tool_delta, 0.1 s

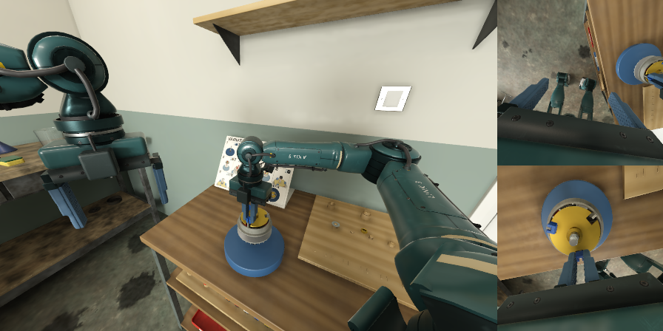R 3 347 384, -1 100 -2, 88 0 -48, 13. L -214 185 231, 0 100 0, 87 0 50, 110. Base. Head -30 25. Camera 517, 0 42 91, 100 0 0

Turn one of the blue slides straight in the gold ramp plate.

R499500504500501501495 B500500500 E500500
